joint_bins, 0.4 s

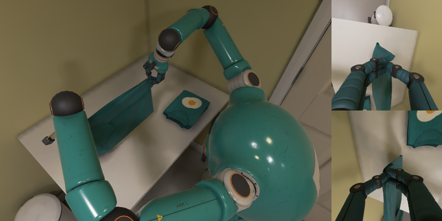R joints 150 70 -83 117 103 -98 -82, 468 -150 1068, 39 -15 -91, -85 32 -41, 0, tips 0 -6 143, 12 7 144, -12 8 145. L joints 144 77 -90 93 -75 78 27, 604 213 1068, 39 -15 -91, 85 -31 42, 0, tips 0 7 143, 12 -7 145, -12 -7 145. Torso joints 361. Base. Camera 184 489 1646, 21 -63 -75, -95 -33 1

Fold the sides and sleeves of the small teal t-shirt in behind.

144 125 130 119 133 117 124 1 128 128 128 128 128 128 128 128 128 137 131 136 125 130 136 127 0 128 128 128 128 128 128 128 128 128 128 128 128 128
